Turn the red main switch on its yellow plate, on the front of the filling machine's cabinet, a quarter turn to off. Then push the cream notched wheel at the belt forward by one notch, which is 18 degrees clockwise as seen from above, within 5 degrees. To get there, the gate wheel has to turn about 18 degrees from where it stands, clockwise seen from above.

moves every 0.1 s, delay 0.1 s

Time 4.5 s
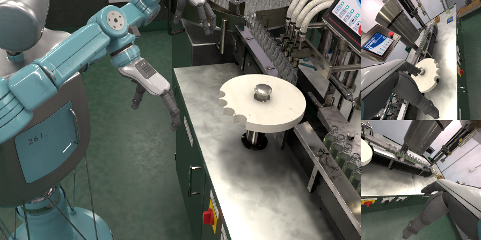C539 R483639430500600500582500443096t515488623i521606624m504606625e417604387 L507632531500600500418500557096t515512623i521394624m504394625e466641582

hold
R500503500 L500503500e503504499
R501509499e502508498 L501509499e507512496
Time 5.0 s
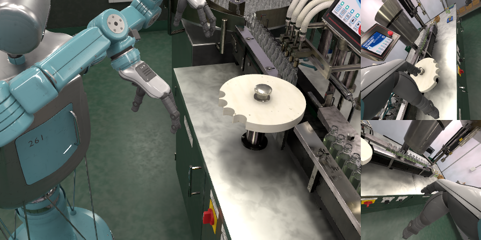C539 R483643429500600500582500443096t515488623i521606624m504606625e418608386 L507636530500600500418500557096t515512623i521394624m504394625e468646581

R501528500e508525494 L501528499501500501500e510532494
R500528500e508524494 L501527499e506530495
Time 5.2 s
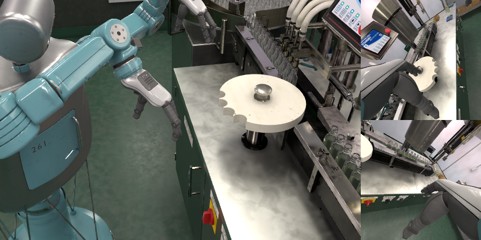C539 R483647429499600500582501443096t515488623i521606624m504606625e419610386 L508640530500600500418500557096t515512623i521394624m504394625e469650580

R500524499e507522494 L500523500e503525498
R500519500e506519495 L500520500e500521499
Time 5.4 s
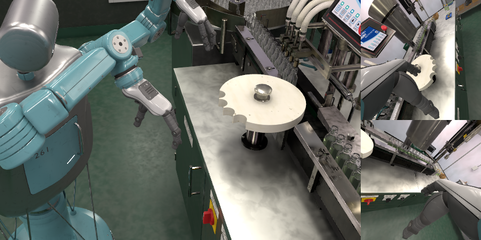C539 R483653429499600500582501443096t515488623i521606624m504606625e421616384 L508646530500600501418499557096t515512623i521394624m504394625e471656579

R500516501501500500500e506517497 L500517500e500519500
R500516501e505517496 L500516500e501518500
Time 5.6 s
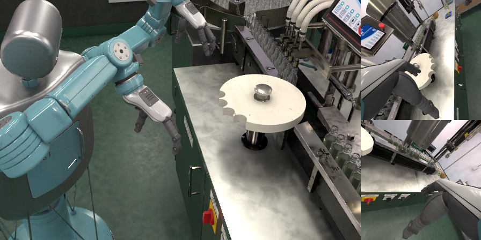C539 R483657429499600500582501443096t515488623i521606624m504606625e422620383 L508650530500600501418499557096t515512623i521394624m504394625e471661579

R500519500500500500500e506519496 L500518500e500519499
R499519500e507520496 L499520501e499522499
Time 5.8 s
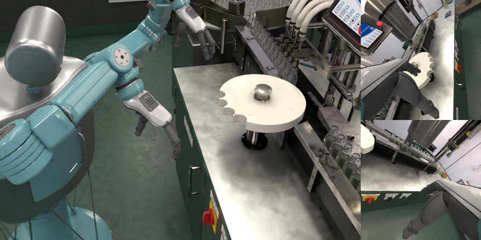C539 R483662429499600501582501443096t515488623i521606624m504606625e424626382 L508655530500600501418499557096t515512623i521394624m504394625e471666578

R498516501e507519497 L498517501499500500500e501521498
R498509501e505513499 L498509502499500499500e503515497
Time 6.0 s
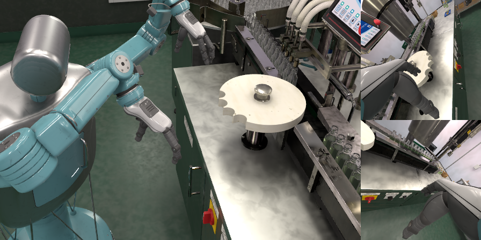C539 R483665429499600500582501443096t515488623i521606624m504606625e425628382 L507658530500600501418499557096t515512623i521394624m504394625e471669578

R498502501
R499499501 L499500501
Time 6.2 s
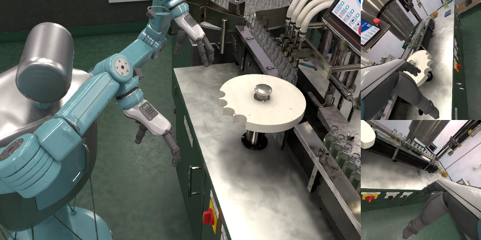C539 R483666430499600500582501443096t515488623i521606624m504606625e426631381 L507660531500600500418500557096t515512623i521394624m504394625e472673578

R500500501500500499500 L499500500
hold
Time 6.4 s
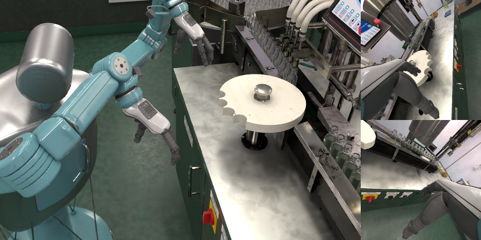C539 R482666430500600500582500443096t515488623i521606624m504606625e426631381 L507659531501600500418501557096t515512623i521394624m504394625e472673578

hold
R500506499503503502500t500504501i500496501m500496500e499498500
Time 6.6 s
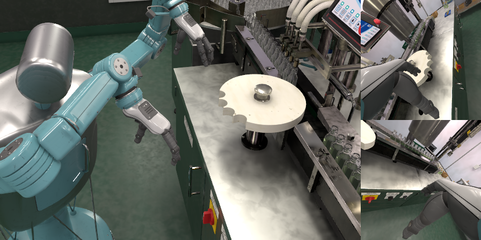C539 R483666430500600500582500443096t515488623i521606624m504606625e426631381 L507660531500600500418500557096t515512623i521394624m504394625e472673578

R500511499507507504500t500510501i500490501m500490500e497497498
R501518498511512506500t500511501i500488501m500488500e497497498
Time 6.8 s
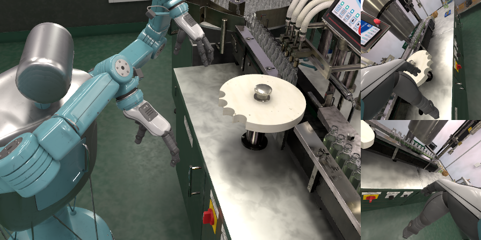C539 R483668430499600503581503441096t515490624i521603625m504604625e426631381 L507659531500600500418500557096t515512623i521394624m504394625e472673578

R502524498515515508500t500512500i500488500m500488500e501504496
R503530499519519511500t500512500i500489500m500488500
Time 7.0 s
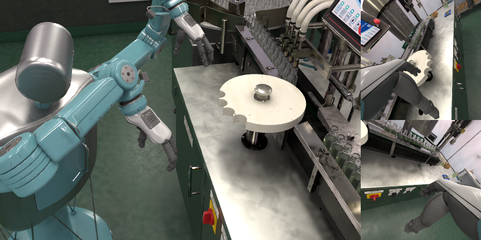C539 R483672430495599513574512434082t515498624i521594626m504596625e425630381 L507660531500600500418500557096t515512623i521394624m504394625e471672578

R503535500522522512500t500512500i500489500m500488500
R503539501524524513500t500513500i500489500m500488500
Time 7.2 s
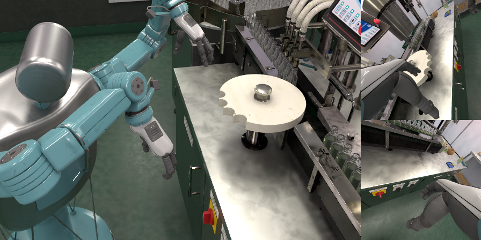C539 R483678431489595529562529427068t515505624i521588626m504589625e426633379 L507660531500600500418500557096t515512623i521394624m504394625e471672578

R503539502524524513500t500512500i500489500m500488500
R504540502524524513500t500511500i500488500m500488500
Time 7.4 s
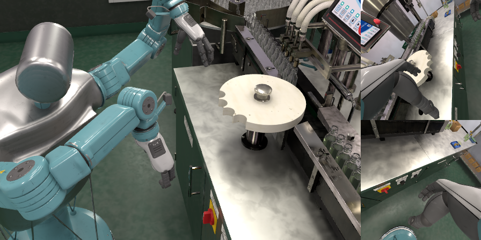C539 R484686432488587547545547424054t515513624i521581626m504581625e428640376 L507660531500600500418500557096t515512623i521394624m504394625e471673578

R504540503524524513500t500509500i500495500m500495500
R503540505524525513500t500502500i500494500m500495500
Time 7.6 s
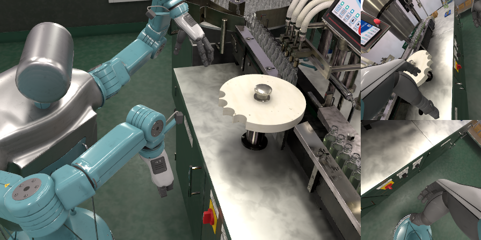C539 R485694433490576564527564428040t515519624i521574626m504574625e430648372 L507660531500600500418500557096t515512623i521394624m504394625e471672578

R503540506524525513500t500503500m500496500
R503540506524524513500m500498500
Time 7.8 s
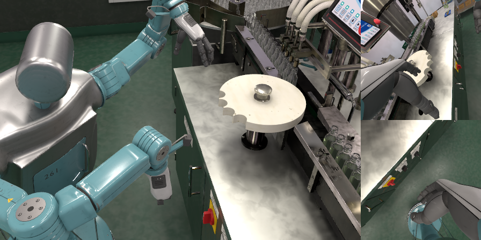C539 R486704435499559581502581441035t515521624i521571626m504572625e429662366 L507660531500600500418500557096t515512623i521394624m504394625e471673578

R503540506525524513500t501511498i500492498m500496499
R503539508525524513500t500501500i500499500m500499500e488544486
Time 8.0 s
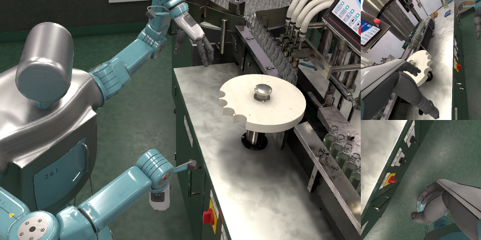C539 R487710436506548588489588453032t515523624i521570626m504571625e428667364 L507660531500600500418500557096t515512623i521394624m504394625e471673578

R504539509524524513500i500501500
R504539509524525513500t499496501
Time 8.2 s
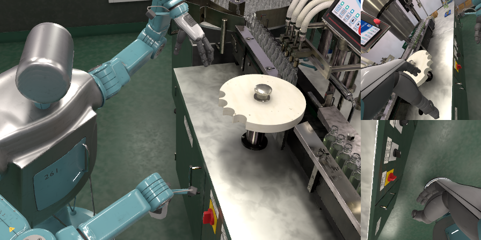C539 R488718438518532593474593473026t516526624i521567625m504569625e426677361 L507660531500600500418500557096t515512623i521394624m504394625e471673578

R504539510524525513500i500502500
R504538511524524513500
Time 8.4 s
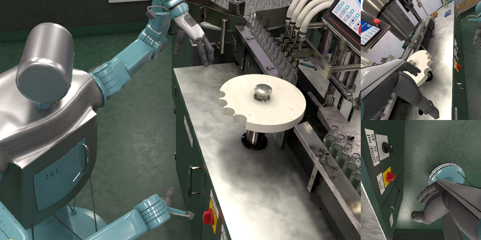C539 R489726440533517593462592496030t515524624i521569625m504569625e422687360 L507660531500600500418500557096t515512623i521394624m504394625e472673578

R506538512524524513500
R506537513524525513500
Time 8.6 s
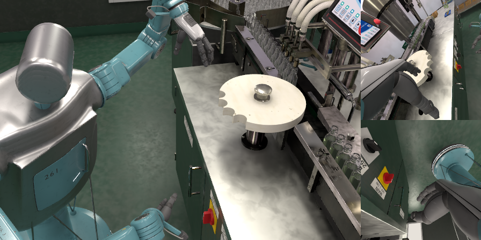C539 R491733443548505587455587520031t515523625i521570625m504569625e418697360 L507660531500600500418500557096t515512623i521394624m504394625e472673578

R507537513524525513500
R508536513524524513500
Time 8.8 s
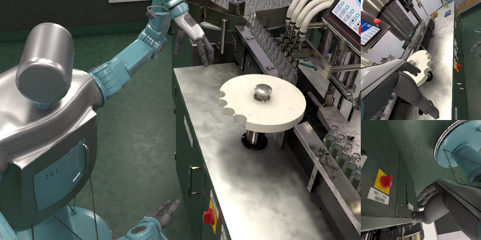C539 R493741445564496577453577543031t515523625i521570625m504569625e414708362 L507660531500600500418500557096t515512623i521394624m504394625e472673578

R509535514524524513500
R511534515524525513500
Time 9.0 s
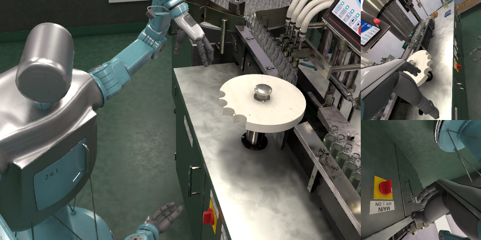C539 R496748447577490563455562564031t515523625i521570625m504569625e409718367 L507660531500600500418500557096t515512623i521394624m504394625e472673578

R512533515524525513500
R514531514524524513500
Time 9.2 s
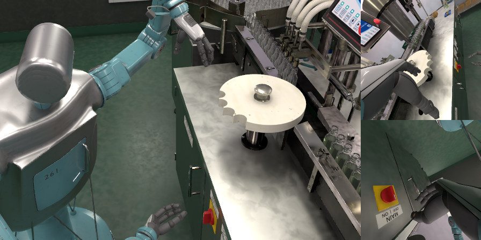C539 R499756450588488546464545581031t515523625i521570625m504569625e405727375 L507660531500600500418500557096t515512623i521394624m504394625e472673578

R516529514523523512500
R516525512520521511500
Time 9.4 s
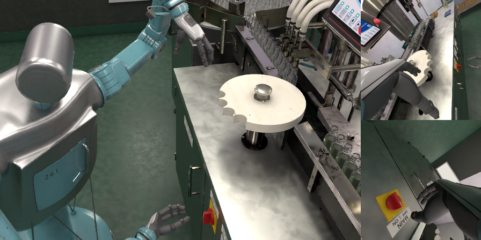C539 R503764452597491524479522595031t515523625i521570625m504569625e399738392 L507660531500600500418500557096t515512623i521394624m504394625e472673578

R515519510517518509500
R513513507513514507500e501503533
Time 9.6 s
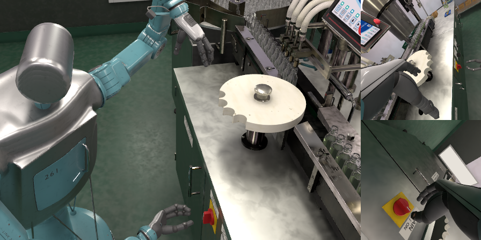C539 R506768454599496510491508599031t515523625i521570625m504569625e398741403 L507660531500600500418500557096t515512623i521394624m504394625e472673578

R509508505509509505500e504500519
R505504502504505502500e503499509
